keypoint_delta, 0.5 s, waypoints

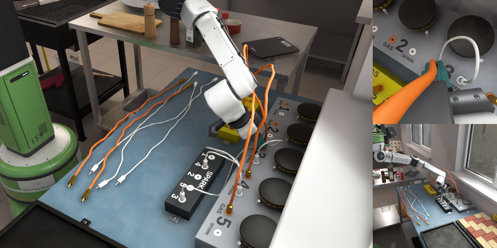R 229 659 763, 60 79 12, 20 0 -98, 13. Base. Camera 721, 0 61 79, 100 -1 0

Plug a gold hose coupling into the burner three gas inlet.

R499498500497499515503499485 B500500500
